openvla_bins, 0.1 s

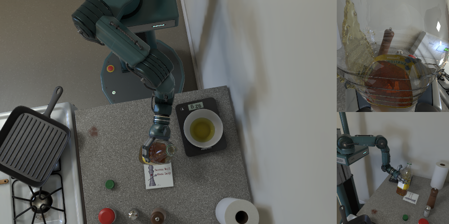R -42 167 1215, -13 99 -3, -92 -13 -36, 56, tips 0 -40 122, 10 30 123, -10 32 123. Camera 1376, -1 -21 -98

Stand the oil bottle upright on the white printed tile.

127 139 127 127 143 124 100 128 128 128 128 128 128 128 128 128
